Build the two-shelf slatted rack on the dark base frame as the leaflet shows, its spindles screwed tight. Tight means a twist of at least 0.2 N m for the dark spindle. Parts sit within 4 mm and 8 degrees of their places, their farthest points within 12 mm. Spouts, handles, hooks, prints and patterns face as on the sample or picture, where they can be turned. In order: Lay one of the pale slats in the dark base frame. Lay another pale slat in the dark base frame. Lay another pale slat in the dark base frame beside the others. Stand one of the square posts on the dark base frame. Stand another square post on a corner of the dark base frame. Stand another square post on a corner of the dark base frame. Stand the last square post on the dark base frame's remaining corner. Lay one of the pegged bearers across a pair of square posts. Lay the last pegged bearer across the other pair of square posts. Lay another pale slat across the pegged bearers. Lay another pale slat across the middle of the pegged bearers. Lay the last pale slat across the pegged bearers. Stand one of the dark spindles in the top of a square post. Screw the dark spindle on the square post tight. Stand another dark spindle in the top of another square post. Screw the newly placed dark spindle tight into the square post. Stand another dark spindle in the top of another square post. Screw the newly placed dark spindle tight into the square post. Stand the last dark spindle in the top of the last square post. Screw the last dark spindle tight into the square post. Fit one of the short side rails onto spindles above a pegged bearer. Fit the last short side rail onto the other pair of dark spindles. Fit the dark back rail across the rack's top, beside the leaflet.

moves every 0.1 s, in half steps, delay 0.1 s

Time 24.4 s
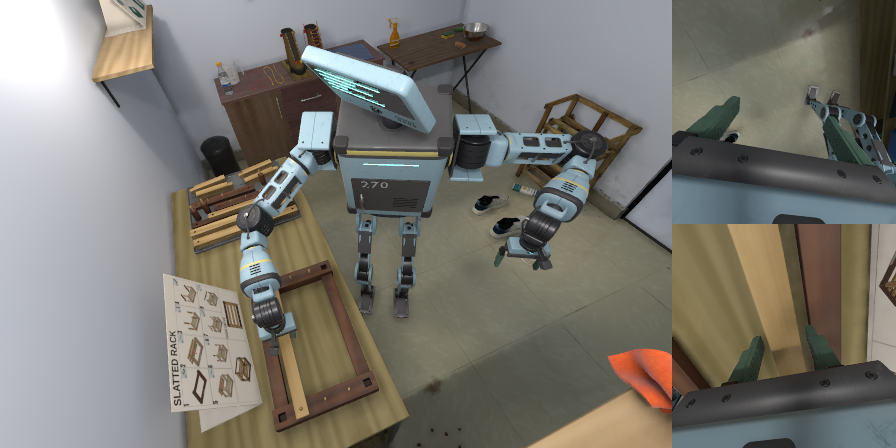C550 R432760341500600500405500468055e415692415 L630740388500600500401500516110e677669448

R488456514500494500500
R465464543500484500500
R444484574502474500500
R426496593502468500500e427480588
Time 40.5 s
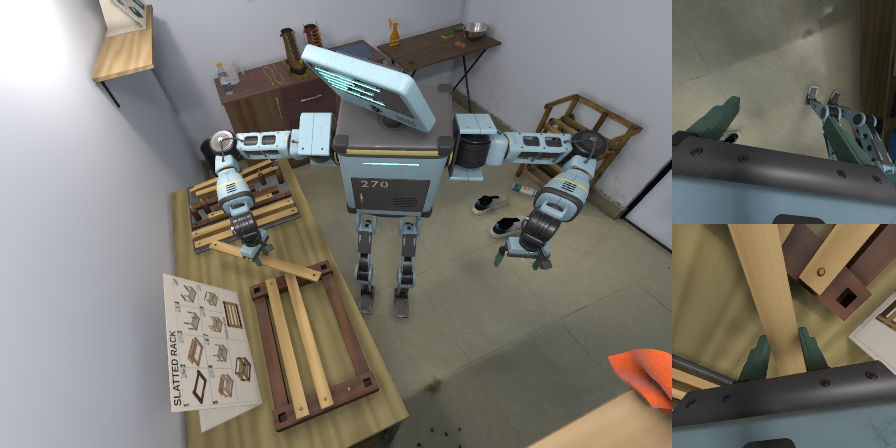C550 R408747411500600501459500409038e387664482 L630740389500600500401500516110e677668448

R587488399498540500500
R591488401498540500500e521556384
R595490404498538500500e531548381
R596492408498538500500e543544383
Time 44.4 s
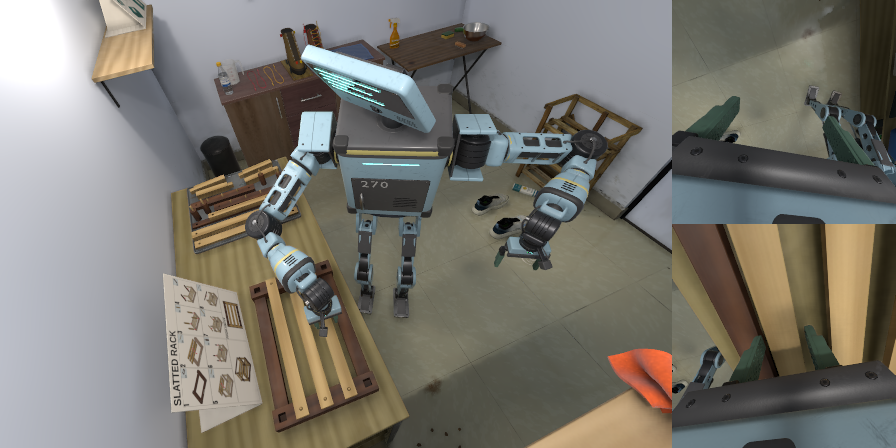C550 R468760354501600500405501469053e421698414 L630739389500600500401500516110e677669448

R495472507502502500500
R487452516504506499496
R468454548511518494500e455478529
R448470581518530489500e434484556
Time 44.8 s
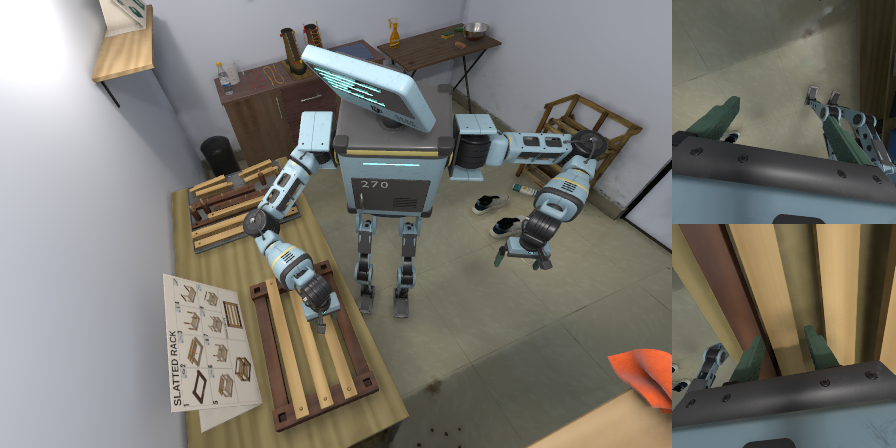C550 R466754355501600502404501471053e418696415 L630740389500600500401500516110e677669448

R433478603523538485500e422488581
R427482612527540484500e422484593
R425482615529540484500
R425482615529538486500
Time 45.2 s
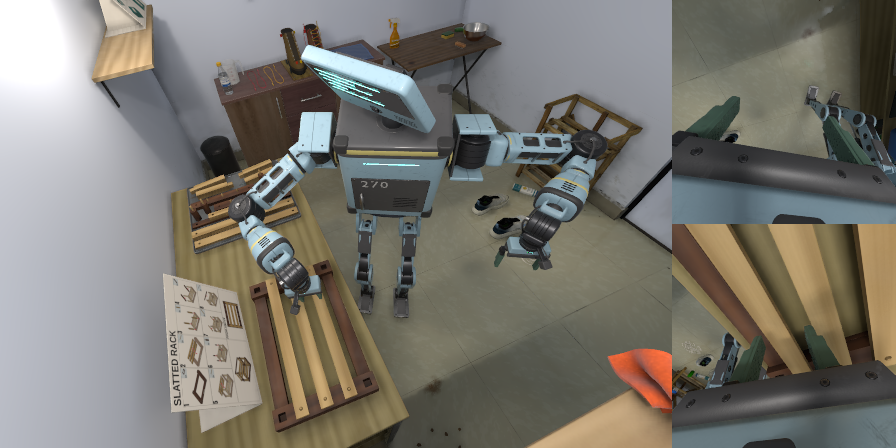C550 R452748379515597517401515501049e399691436 L630740389500600500401500516110e677669448

R425482615526536488500
R425482615526534490496
R425484614526532492500
R425484614527528494500
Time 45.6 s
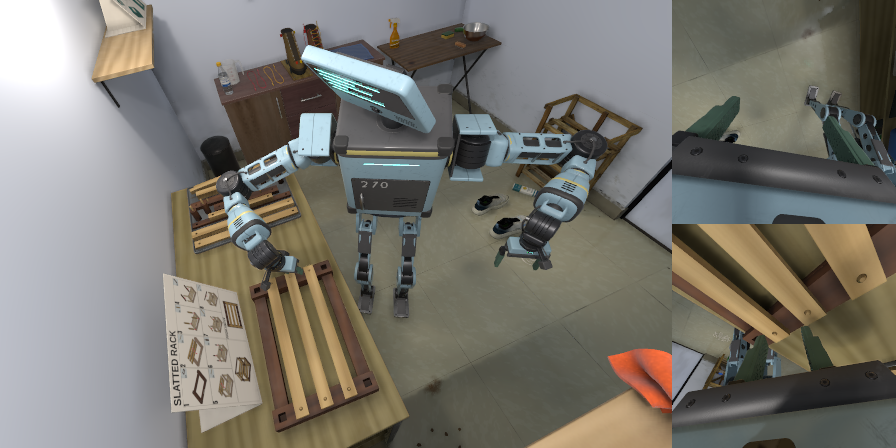C550 R435744403529591529407520530045e389681460 L630739389500600500401500516110e677669448

R425484614525526494500
R423486611523524494500
R423488611523522496500
R423488611523520498500
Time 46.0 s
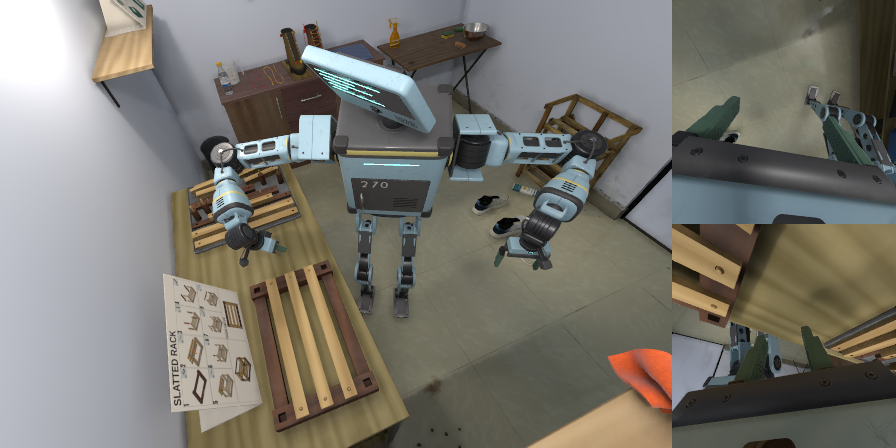C550 R421741425538585537414517549045e386669476 L630740389500600500401500516110e677669448

R424488609521518497500
R424488609518514499496e514446553
R421490611516512499500
R424492609514512498500
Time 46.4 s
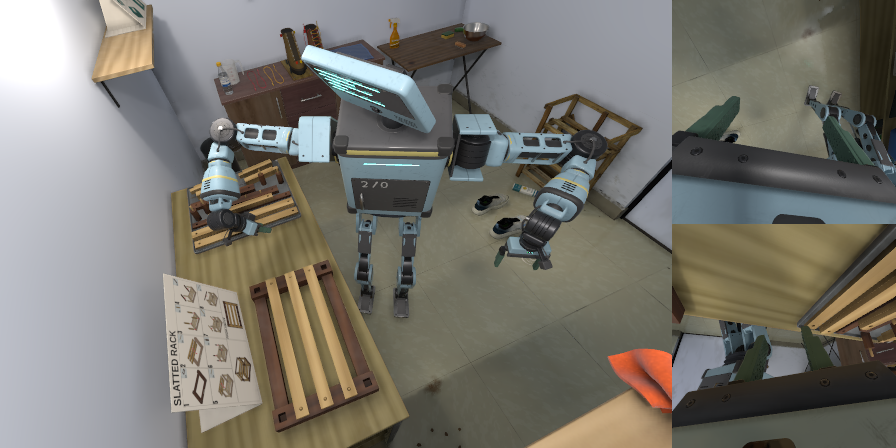C550 R404738449545578543422510562041e388654490 L630740389500600500401500516110e677669448

R422494609514510500500
R422494609512508500500
R422494609510506500500
R422496607508506499500
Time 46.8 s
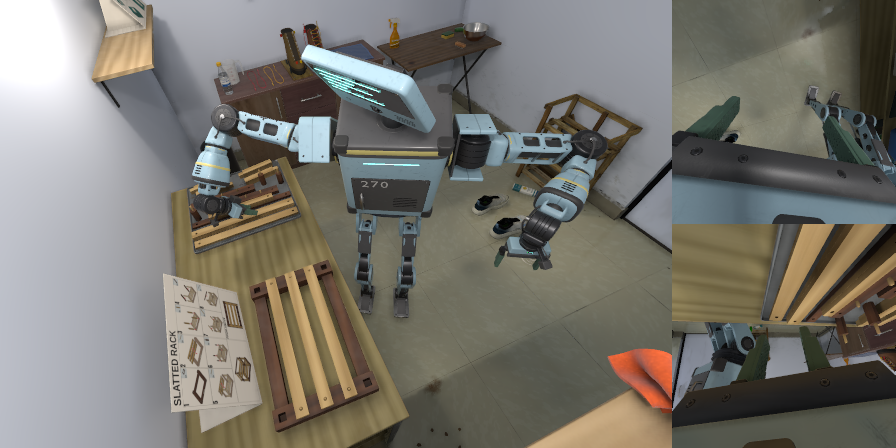C550 R388736473549574547428504569041e392646497 L630740389500600500401500516110e677669448

R427496600506504501500
R435498589506502501500
R448498569504502501500
R466500547
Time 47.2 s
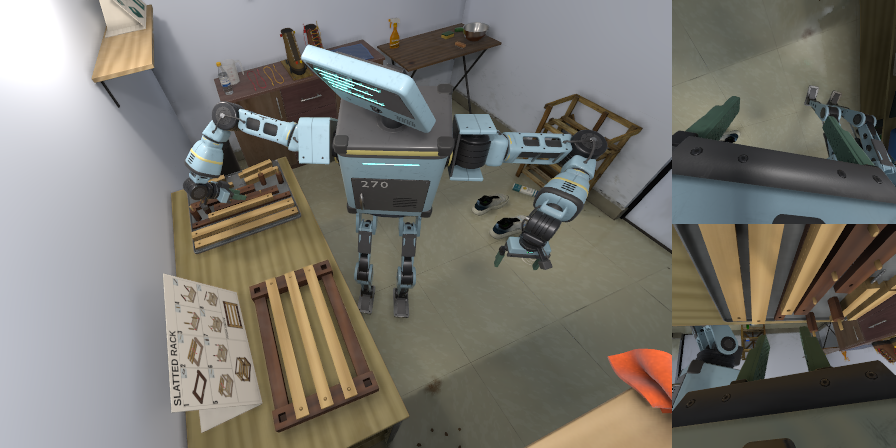C550 R372735495551571548430501572041e393644498 L630740389500600500401500516110e677669448

R484500524502500500500
hold
hold
hold
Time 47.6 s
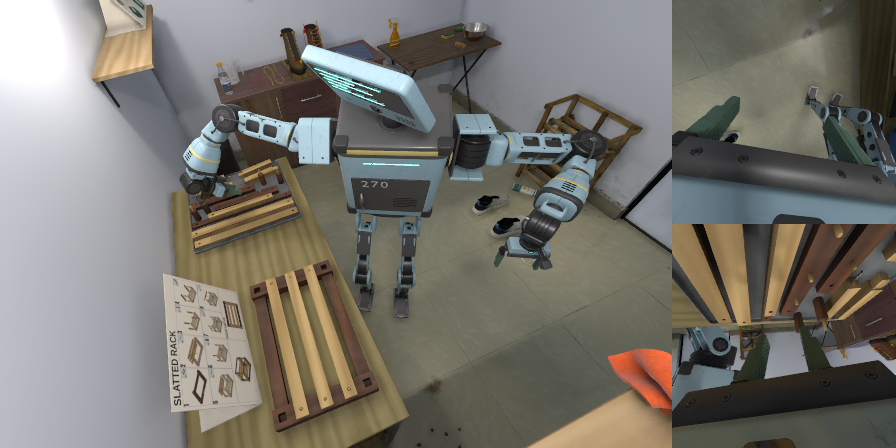C550 R367735502551571549431500572041e392645498 L630740389500600500401500516110e677669448

hold
B499500499
B496496489
B489490472
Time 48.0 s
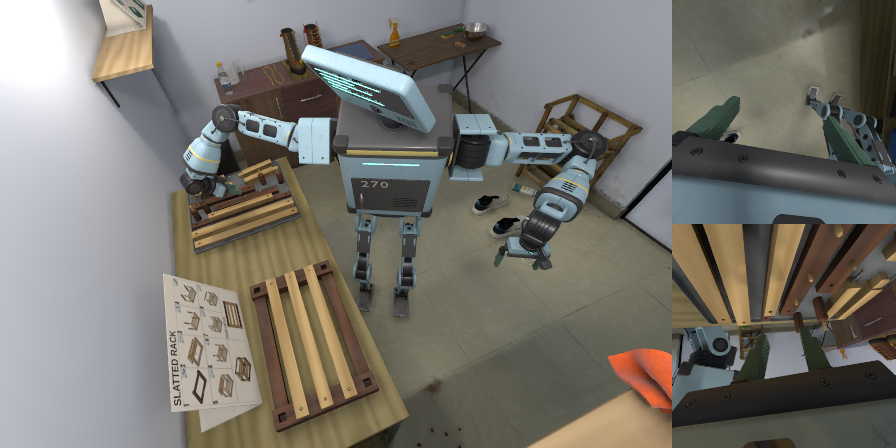C550 R368734504552571549431500573041e392645500 L629740388500600500402500517110e677669447

R497502504 B482485455
B477481445
B476480443
B479482449
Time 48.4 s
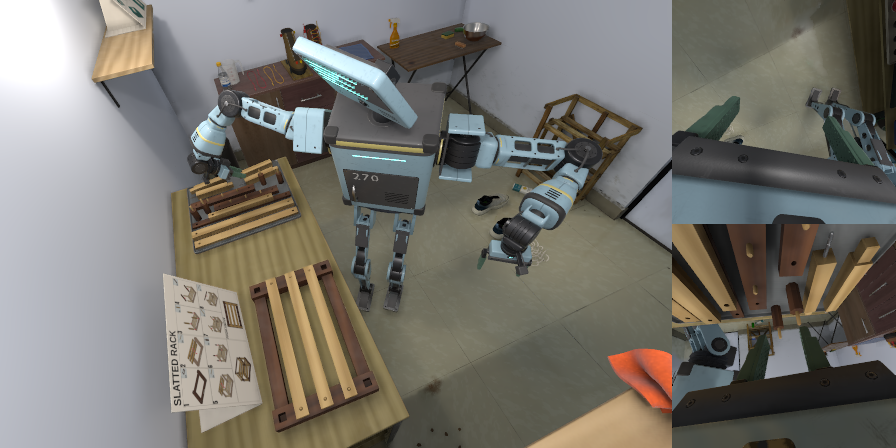C550 R368735534558571541441500581041e392645522 L612739385500600500405500530110e669669438

B485487462
B493493480
hold
hold
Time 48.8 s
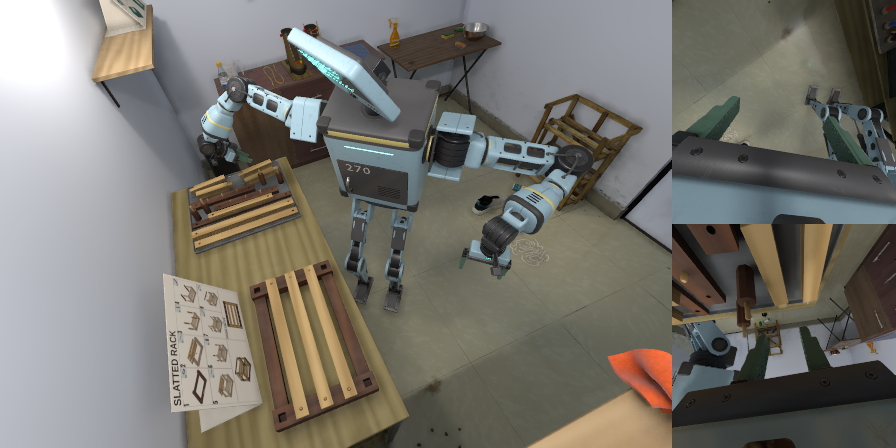C550 R371735556561571535450500586041e394645546 L600739385500600500408500539110e660669430

hold
hold
hold
hold
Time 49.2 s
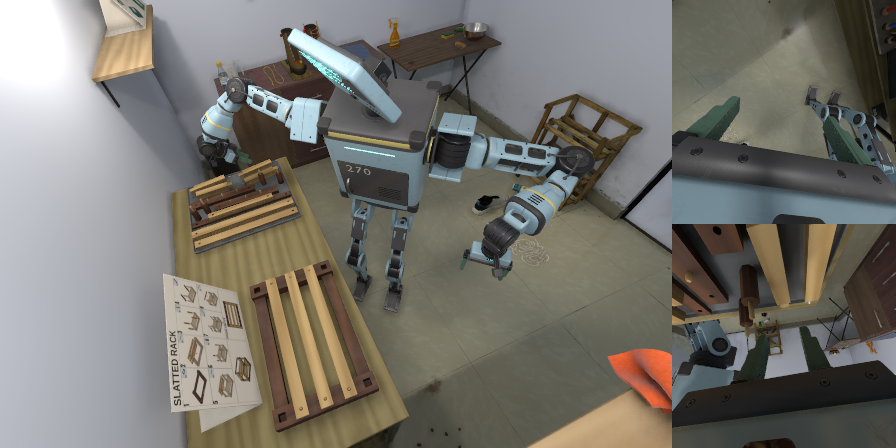C550 R371735555561571536449500586041e394645546 L600740384500600500408500539110e660669430

hold
R497506491499514504503
R493514483498530510500
R488520474500544512500
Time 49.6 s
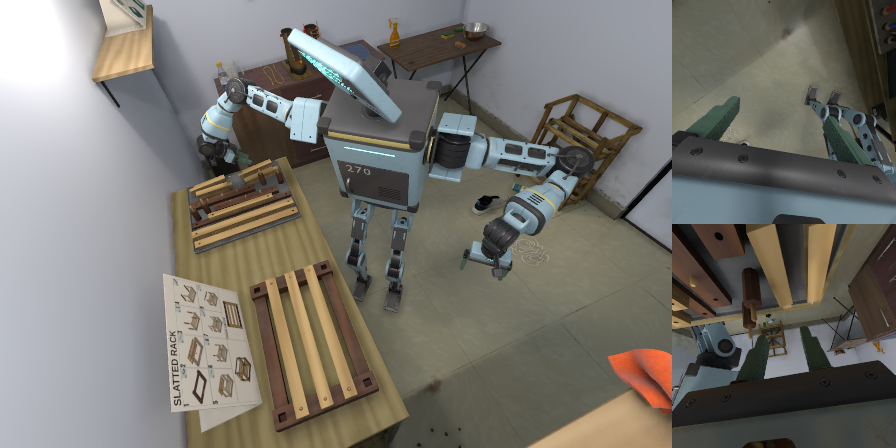C550 R370736553562573529459499591044e394646546 L600740384500600500408500539110e660669431

R485524465500554514500
R484526463498558514500
R483524465498558514500
R483522467498556510500
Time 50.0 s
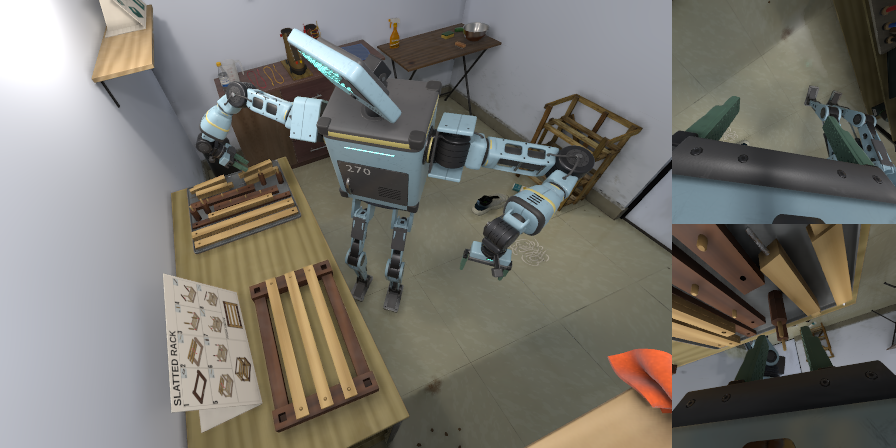C550 R367741547562579505494498600044e393649546 L600740384500600500408500539110e660669431

R485520469497550508500
R488516476497538506500
R492510485499526504500e505506509
R497504493500512502500e505504509
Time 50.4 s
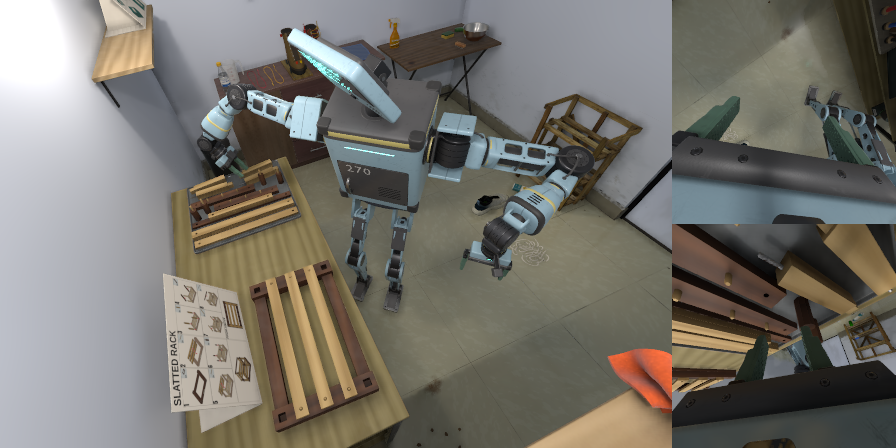C550 R364745541556582484528499596044e393651546 L600740384500600500408500539110e660669431

hold
R500500500
R500502500500500500500
hold
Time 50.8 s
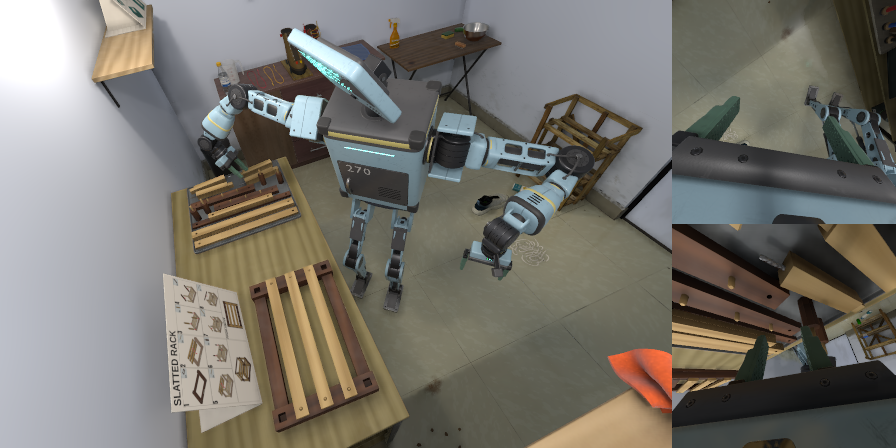C550 R364745541555582482531500595044e394651547 L600740384500600500408500539110e660669431

hold
B496498504
B489495510
B481491517
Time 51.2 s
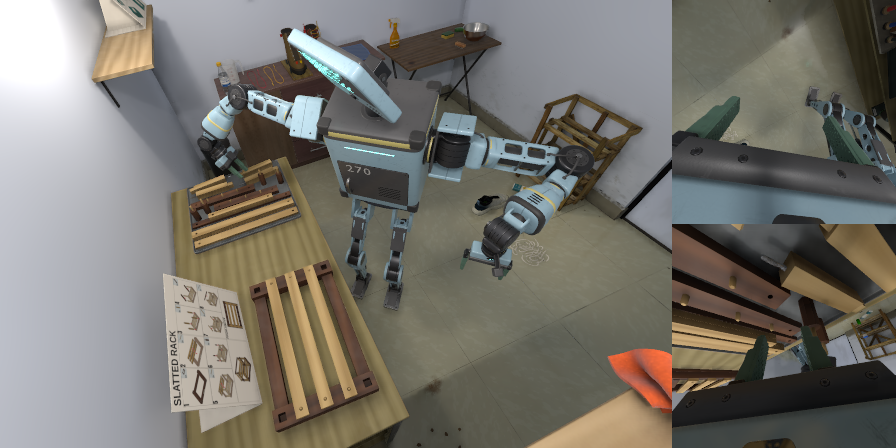C550 R363745540555582483530500595044e393651547 L601740385500600501408500538110e660669432

B474487523
B467484530
B460481536
B455477541
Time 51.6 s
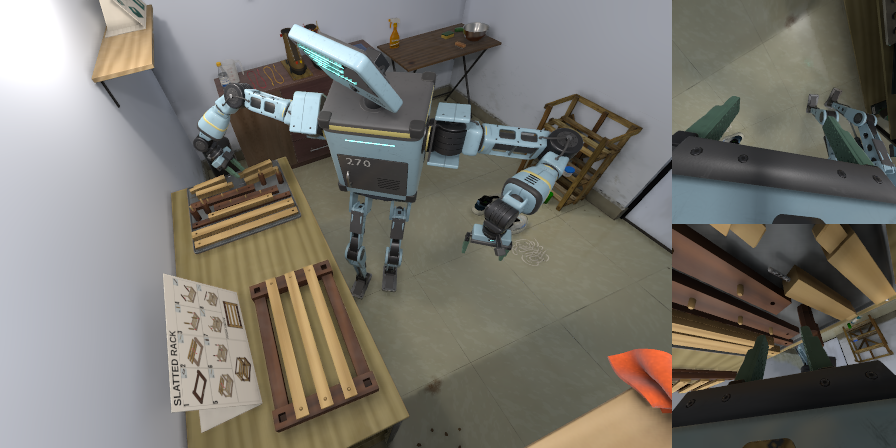C550 R359745541556582487523500597044e389651550 L607740405500600500405500531110e662669453

B450474546
B445472549
B442470552
B440469555
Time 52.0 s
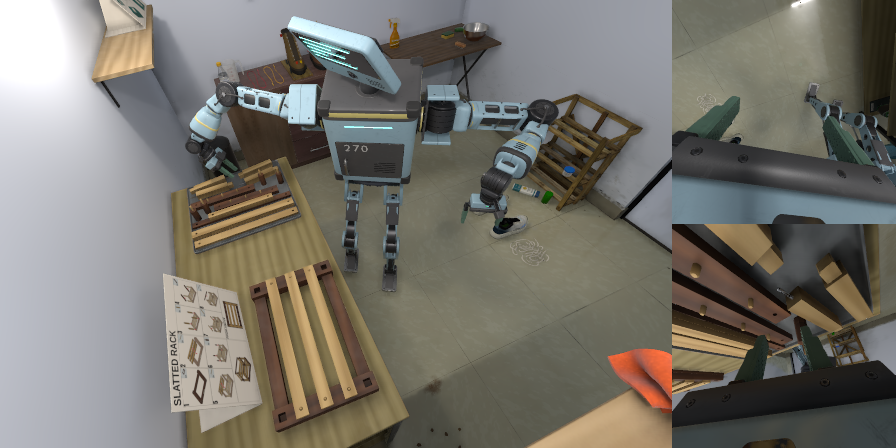C550 R349745543557582496507500600044e376651556 L616740448500600500401500515110e662669508

B438468557
B437467558
B438467557
B440468556
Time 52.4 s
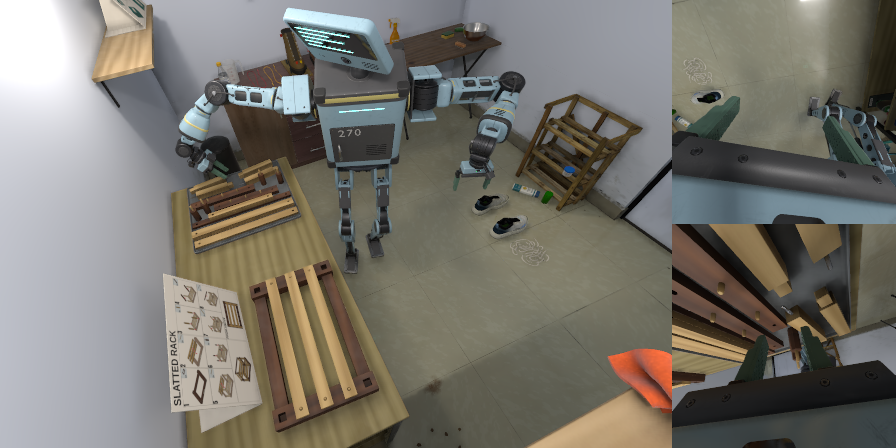C550 R338745542557582506489500599044e362651560 L617740496500600500400500498110e653669562

B442470554
B445472550
B448474547
B453476543
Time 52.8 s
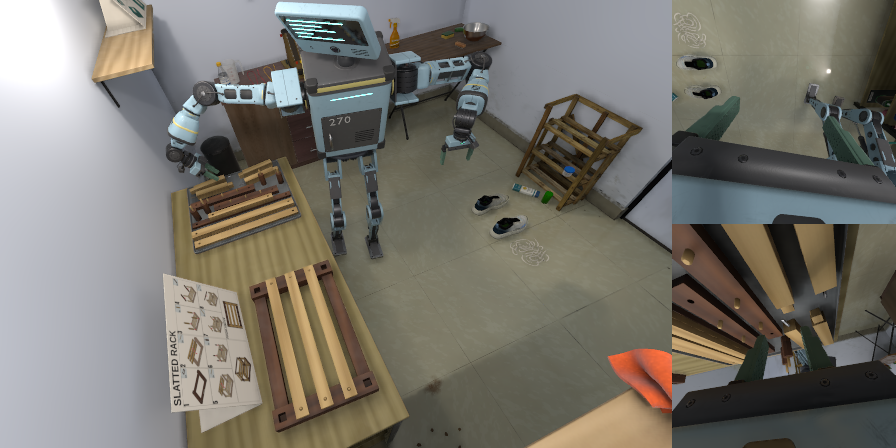C550 R328745539555582515474500597044e350651561 L612740537500600500402500482110e636669609

B459479538
B465482532
B471486526
B478490519
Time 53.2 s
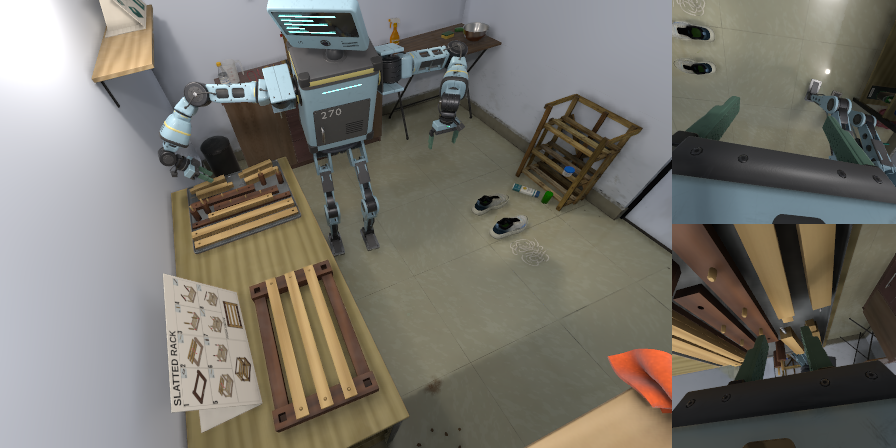C550 R322745537554582520465500594044e343651561 L605739561500600500404500473110e624669632

B486494512
B494497506
hold
hold
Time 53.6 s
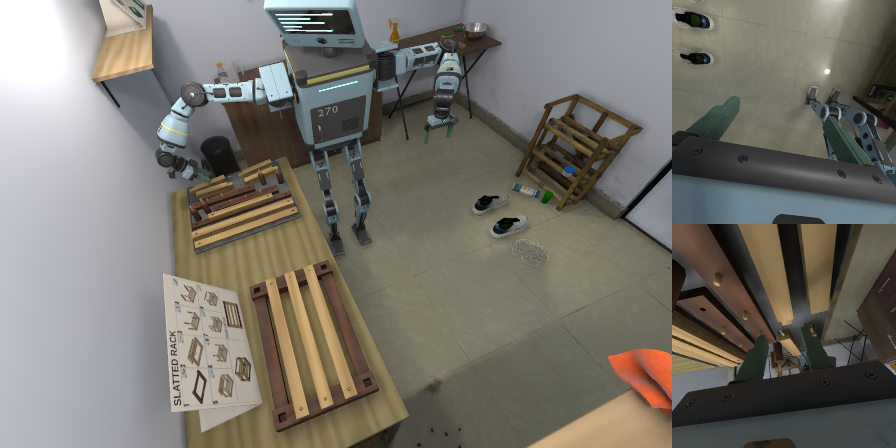C550 R321745536553582522462500593044e339651560 L602740569500600500405500470110e618669643

hold
hold
hold
hold
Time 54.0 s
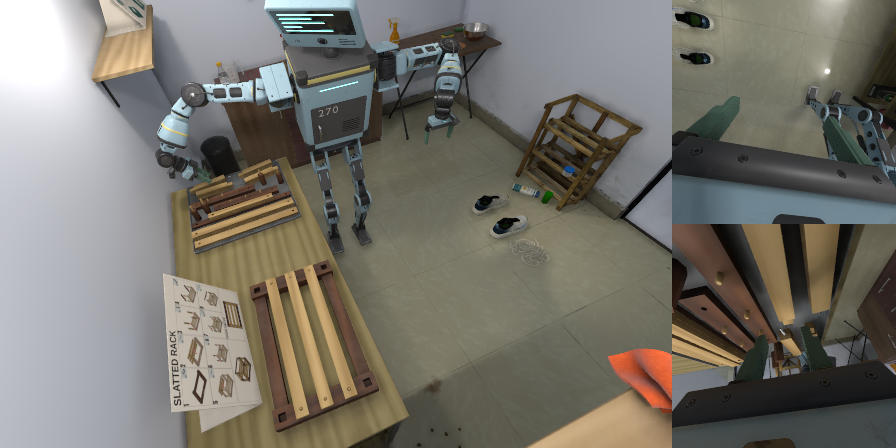C550 R321745536553582522462500593044e339651560 L602740569500600500405500470110e618669643

hold
R501522504
R503544509502502502500
R503548507e497530493
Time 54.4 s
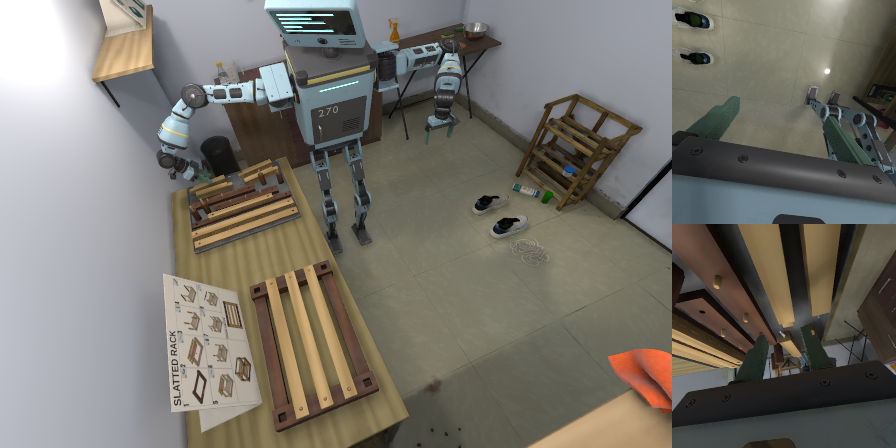C550 R321748537553582522462500593044e339652560 L602740569500600500405500470110e618669643

R501538504
R500522500
hold
hold
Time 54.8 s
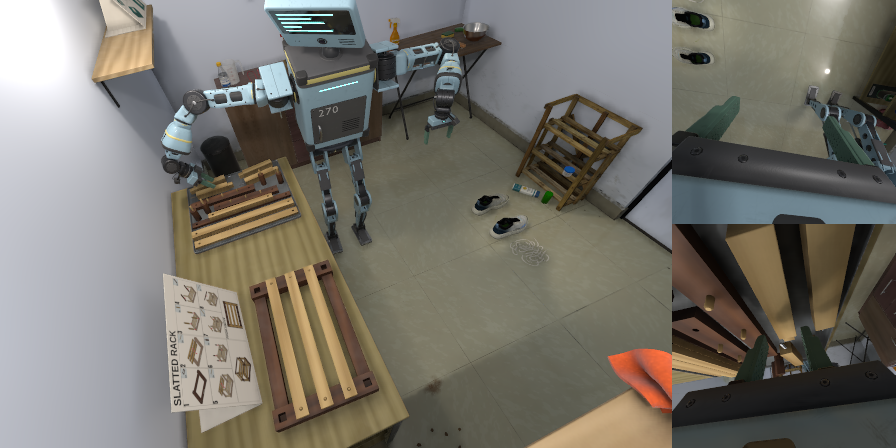C550 R321755537552582522463499593044e339658558 L602740569500600500405500470110e618669643

R500500502
R500502502
R500516502
R500532502500500502500
R500544500
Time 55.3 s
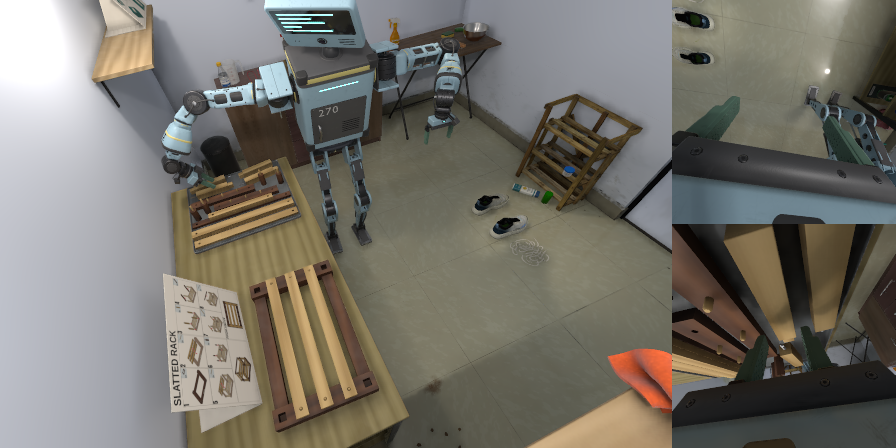C550 R321756538552582522463499593044e339658557 L602740569500600500405500470110e618669643

R500546500500500500494
R500538500
R500526500
R500512500
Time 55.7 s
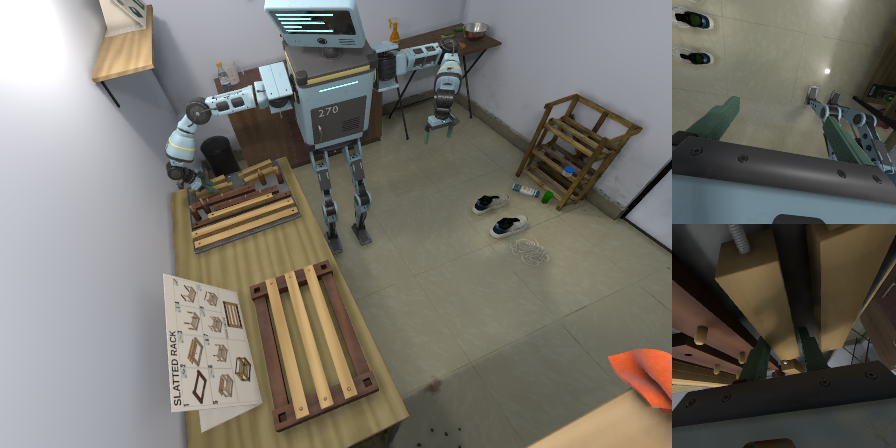C550 R321766538552582522463499593038e340666550 L602740569500600500405500470110e618669643

hold
R500500500
R500500500500500500462
hold
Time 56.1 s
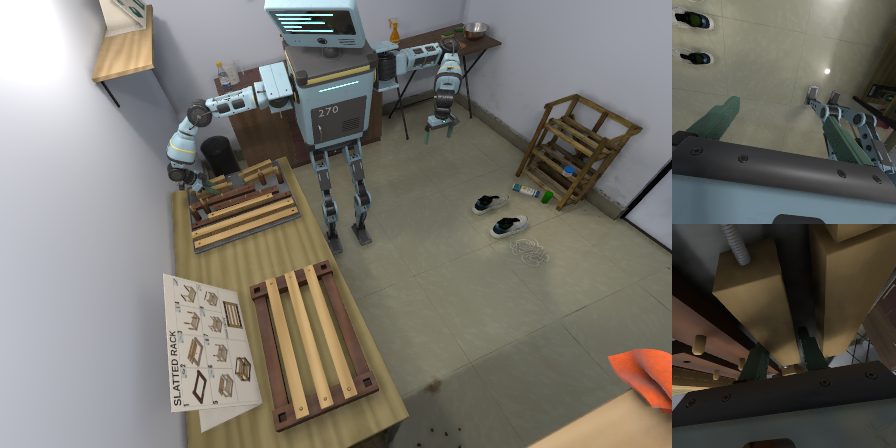C550 R321767538552583522463499593038e341666550 L602740569500600500405500470110e618669643

R500500500
hold
hold
hold
R500468500
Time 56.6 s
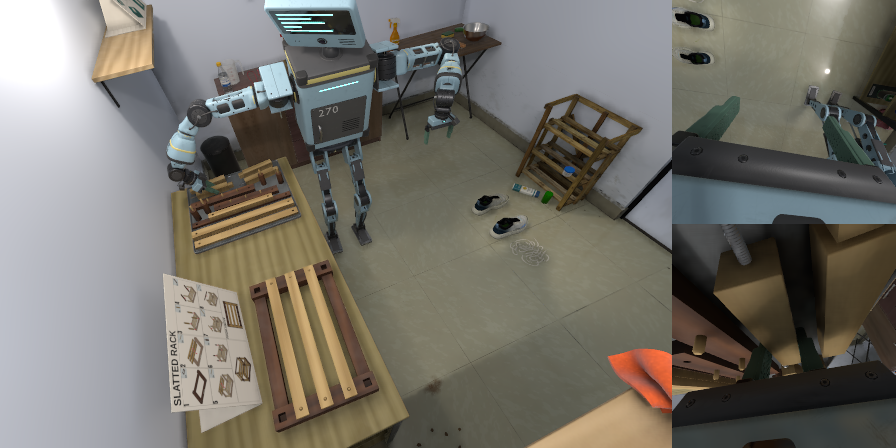C550 R321767538552583522463499593032e341666550 L602740569500600500405500470110e618669643

R500432498498500502500e487446557
R506408487490496500500e488436577
R517404468480488501500e494436574
R530428442465480502500
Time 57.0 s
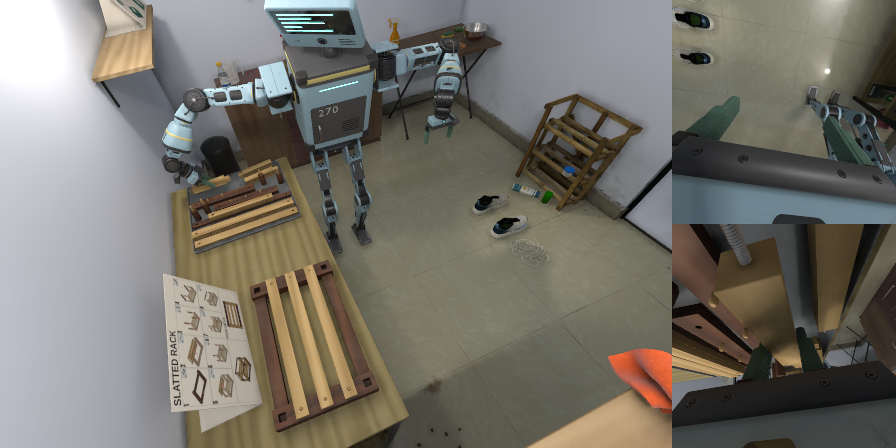C550 R322752536551584519461503592032e339657560 L602740569500600500405500470110e618669643

R541460420453474503500
R548478404445468501500
R550482403443468503500
R550480401441468505500
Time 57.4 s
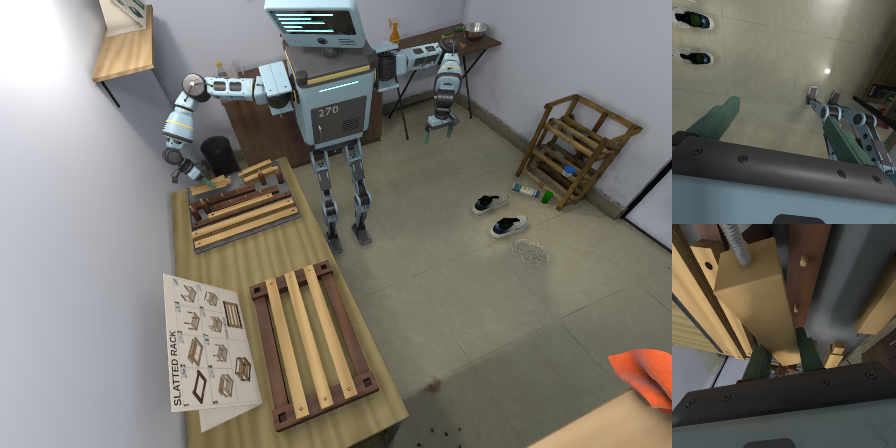C550 R331743518547588498442532575032e339649571 L602740569500600500405500470110e618669643

R553478397442468507500
R556478392444468509500
R561478386443468513500
R564478381444470519500
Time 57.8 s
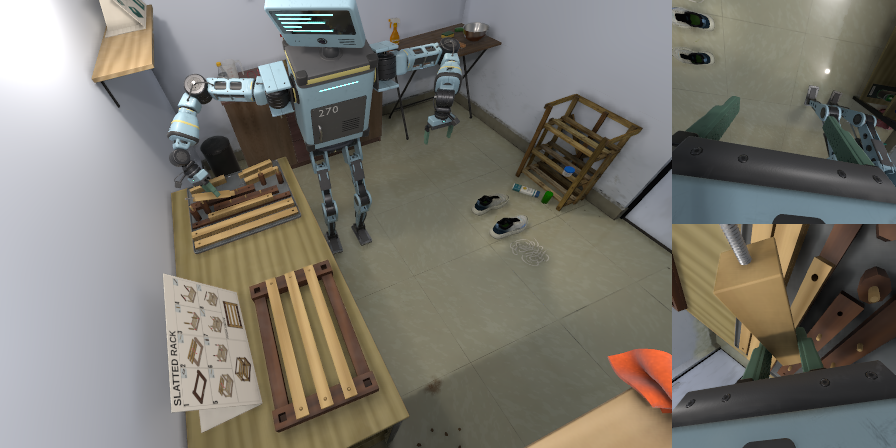C550 R343739495544585472424552540032e338652574 L602740569500600500405500470110e618669643

R564478377448472522500
R565478375451474525500
R564480377453476525500
R566482377458478524500
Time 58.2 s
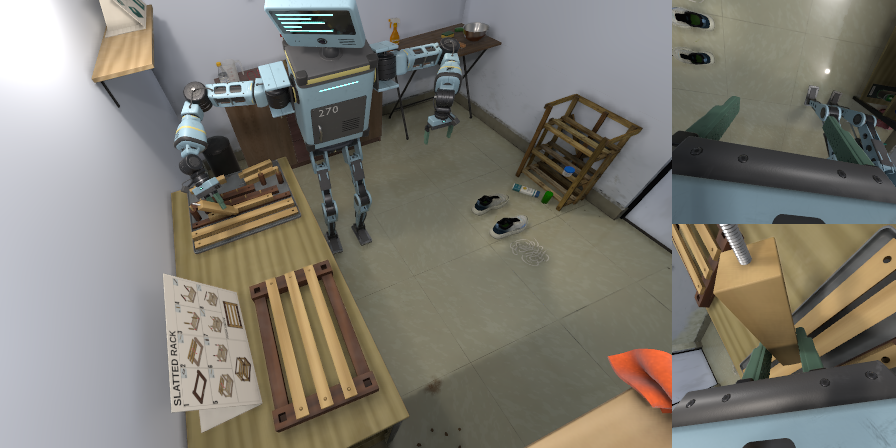C550 R356734468538578450411546503032e338657566 L602740569500600500405500470110e618669643

R566482377462482524500
R564486379466486523500
R564488379470488522500
R564490379474490520500
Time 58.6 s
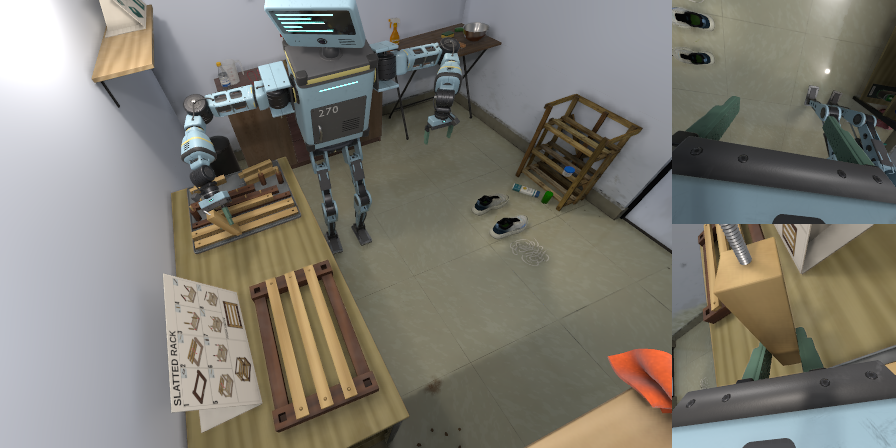C550 R371731441534568435406527480032e341662550 L602740569500600500405500470110e618669643

R564490379477492519500
R566492379481494517500
R566494379486496514500e565530399
R566496379488496512500
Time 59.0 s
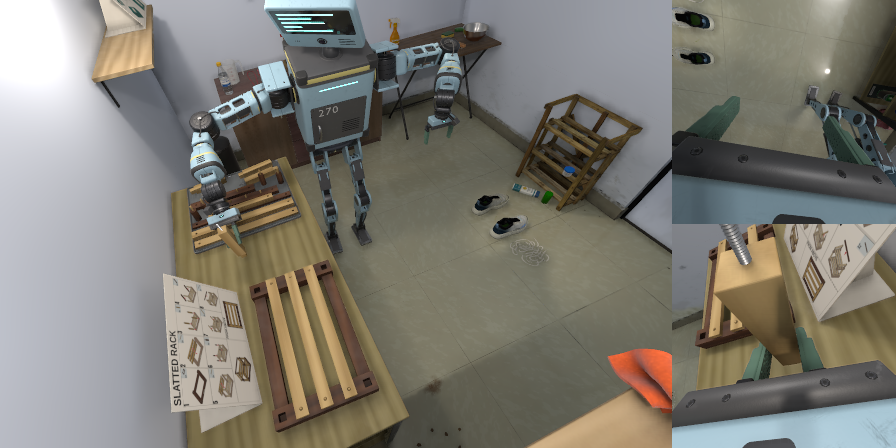C550 R385729415530561427405510470032e349671530 L602740569500600500405500470110e618669643

R562498382490498511500
R555516397492500509500
R546534416495500507500
R526548450497502504500
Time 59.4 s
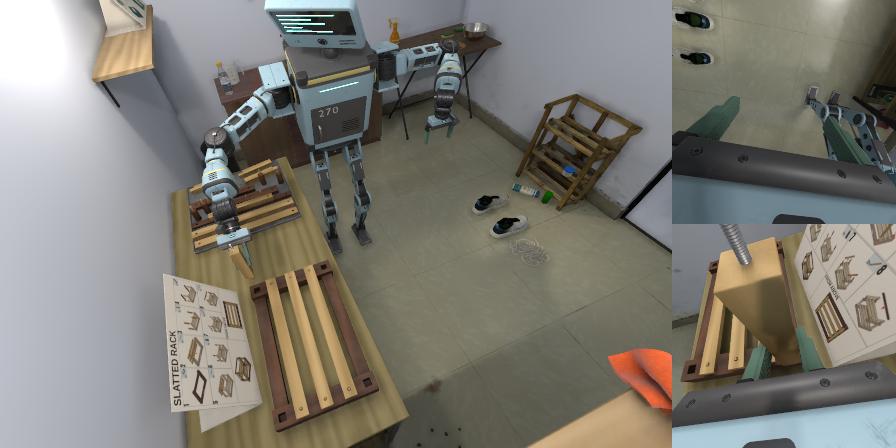C550 R399731390527558423406501467032e372680506 L602740569500600500405500470110e618669643

R509550481
R498534498
hold
hold
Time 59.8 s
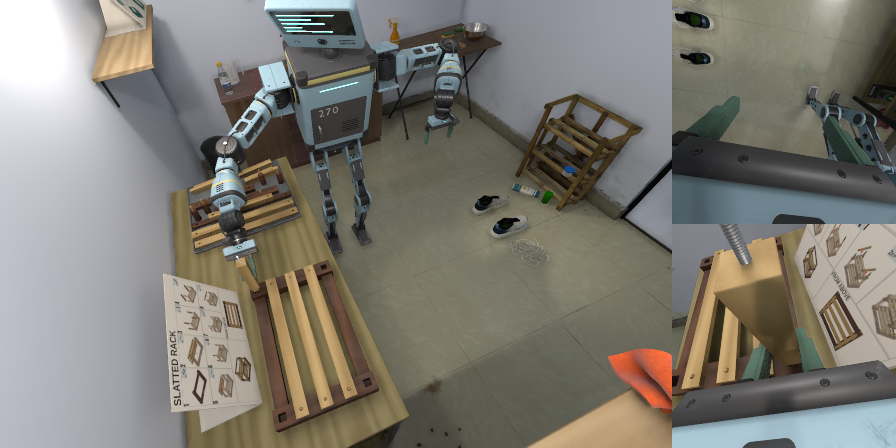C550 R400738387526558422405500468032e378684503 L602739569500600500405500470110e618669643

hold
hold
R498508502
R498514502
R500516500
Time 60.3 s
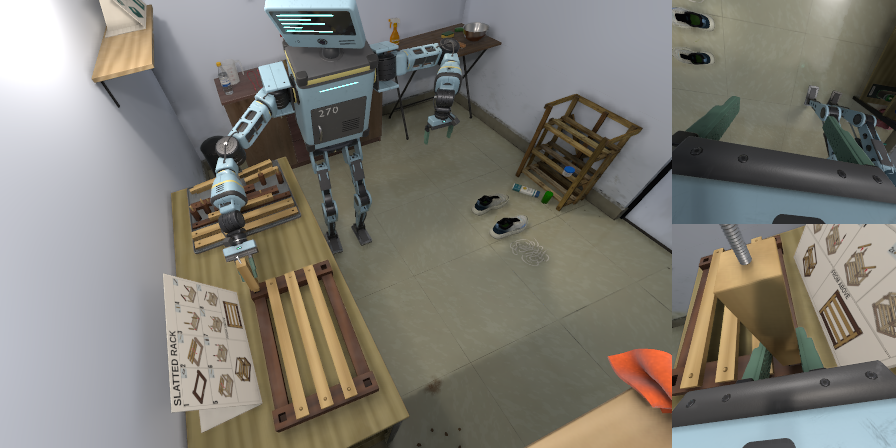C550 R400739387526558423405500468032e378685503 L602740569500600500405500470110e618669643

R500514500
R500522502502500500500
R501534504506498503500
R501534504508498503500
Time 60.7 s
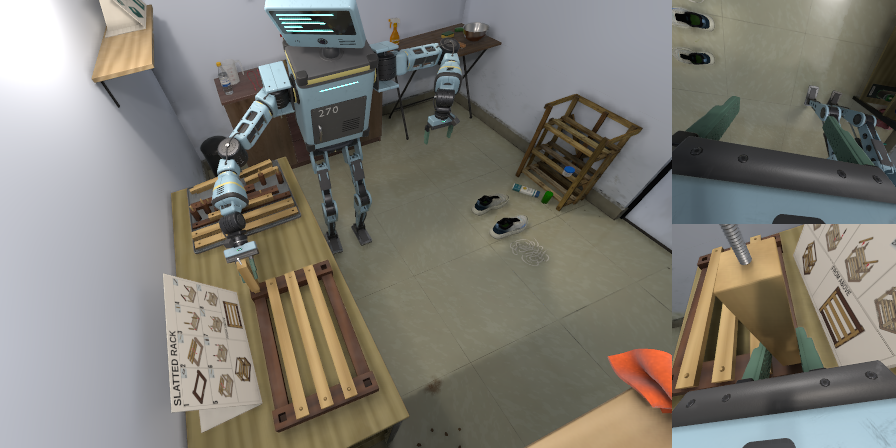C550 R400741387526557422405500468032e379686503 L602740569500600500405500470110e618669643

R501530506
hold
hold
R501542504510498504500
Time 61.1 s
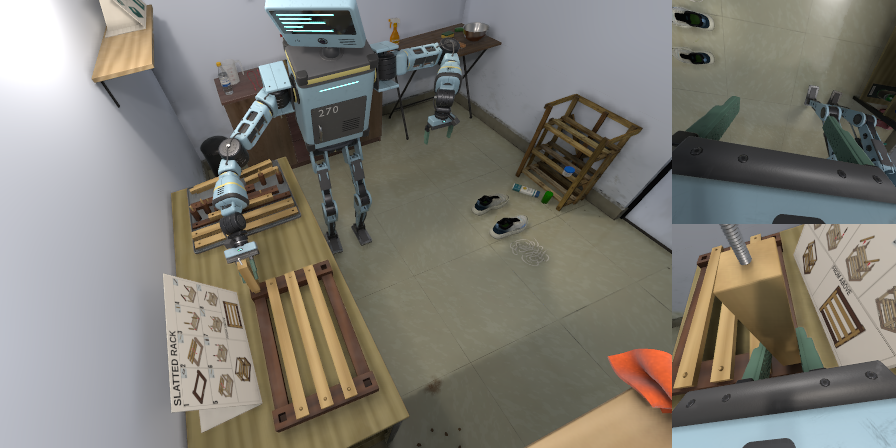C550 R400741387526557422405500468032e380687503 L602740570500600500405500470110e618669643

R501552504
R501560506
R503566507
R503566509512498504500
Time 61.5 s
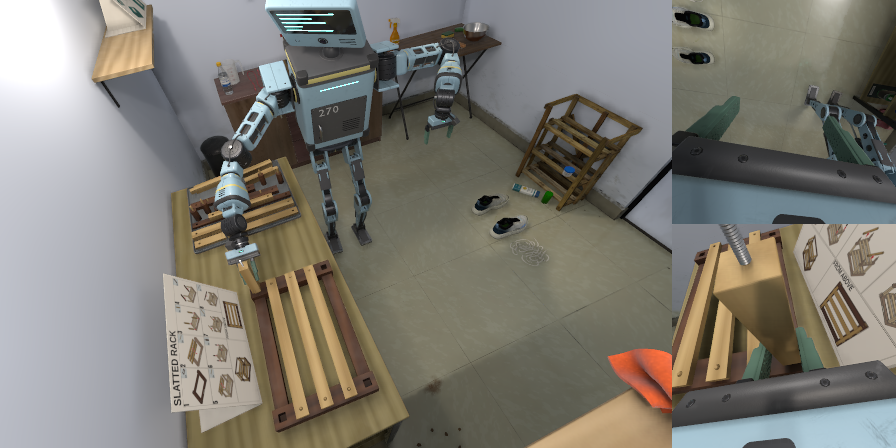C550 R400745387526557422405500468032e382689503 L602740570500600500405500470110e618669643

R503562509514498504500
R502556511
R502554511
R503544509510498504500
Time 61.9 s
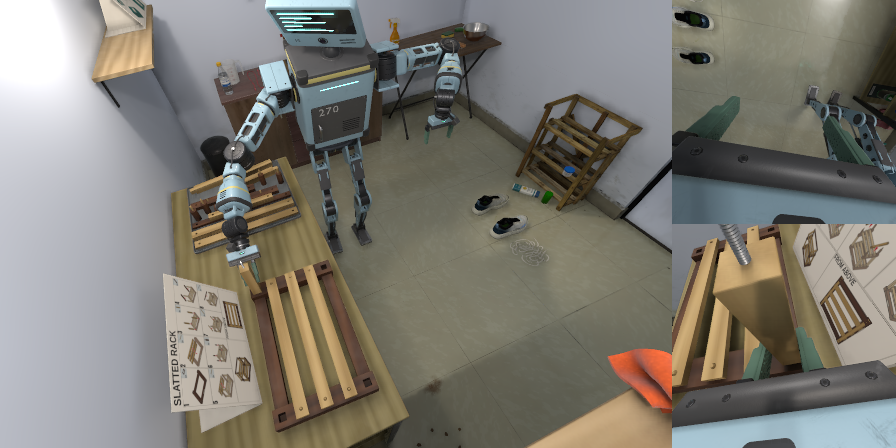C550 R400747387526558423405500468032e384691502 L603740570499600500405499470110e618669643

R503532505506498503500
R502520502504498501500e500496500
R502508502502500500500e498492500
R502506500e498496502
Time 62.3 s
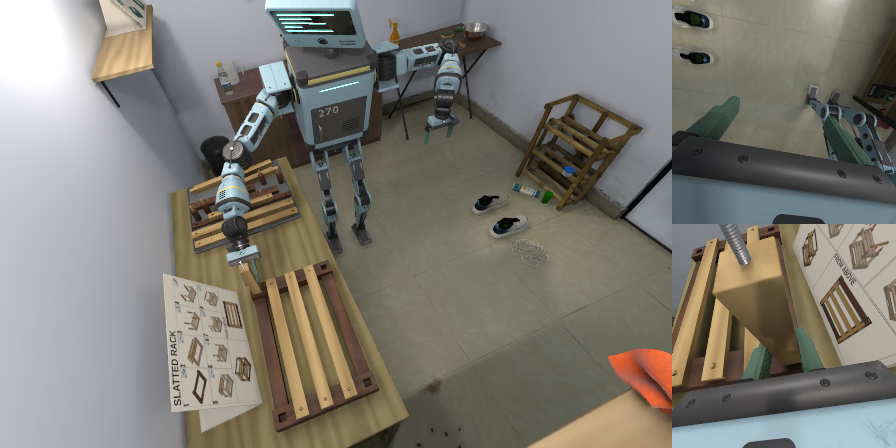C550 R400747387526558423405500468032e383690502 L602740570500600500405500470110e618669643

Re502500500
R502506502500500500500
hold
hold
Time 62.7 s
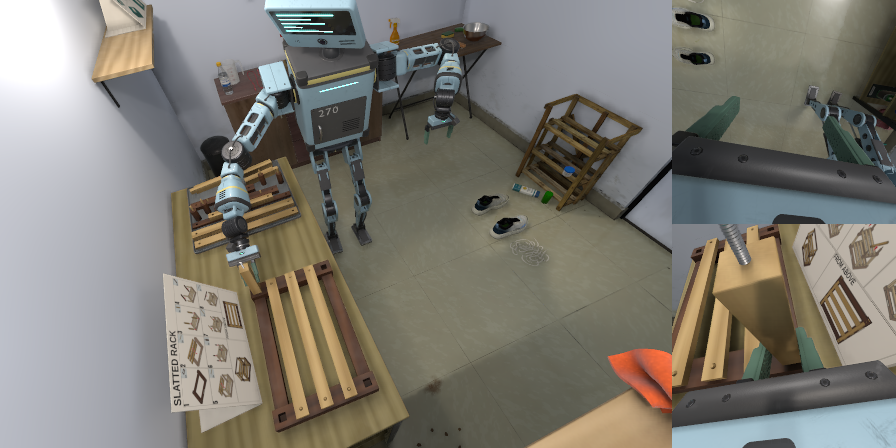C550 R400747387526558423405500468032e382690502 L602739569500600500405500470110e618669643

R502504500500500500510
R500502500500500500513
hold
R497496506
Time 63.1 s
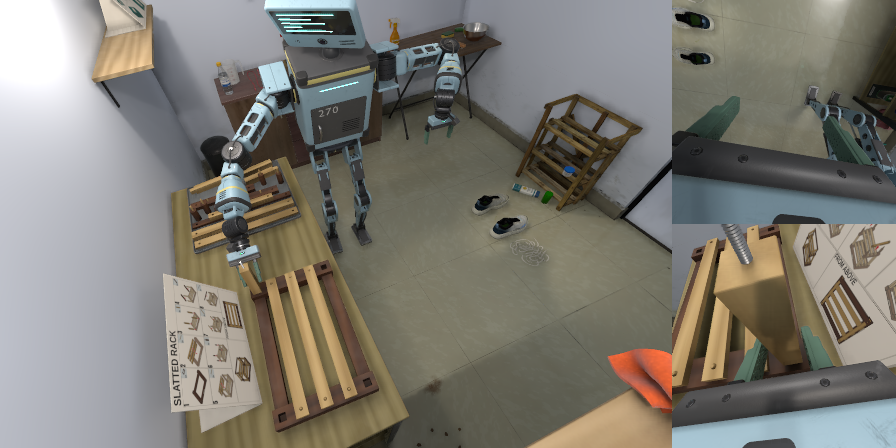C550 R400746387526558423405500468045e382690503 L602739569500600500405500470110e618669643

R490484523
R480472547500500502500
R464476575502496512500e411434547
R450488595504490525500
